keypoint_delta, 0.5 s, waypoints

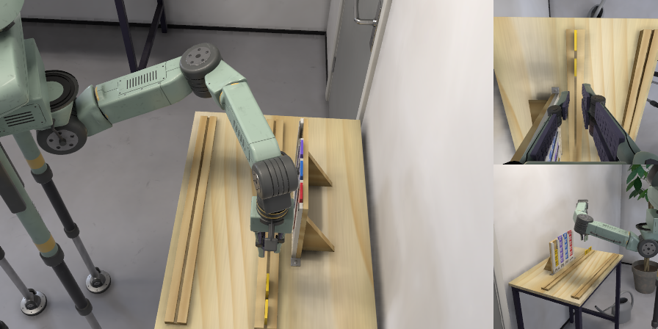R 48 1003 580, 0 100 1, -100 0 7, 20. Base. Camera 1156, 0 78 63, 100 0 0

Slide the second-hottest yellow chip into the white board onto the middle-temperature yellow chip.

R493559407501501498501501498 B500500500
